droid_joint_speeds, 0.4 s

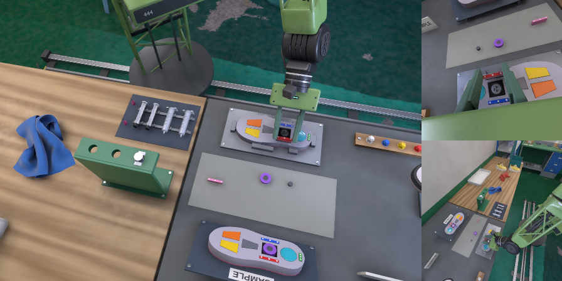R joints -15 42 117 74 -41 153, 884 61 52, 59 -50 -64, -64 -76 0, 39. Torso joints 570. Base. Camera 1100 -223 723, -41 15 -90, 45 89 -5

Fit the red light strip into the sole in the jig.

[0.00, 0.01, 0.00, 0.02, -0.01, 0.01, 0.72, 0.000, 0.000, 0.000, 0.000]
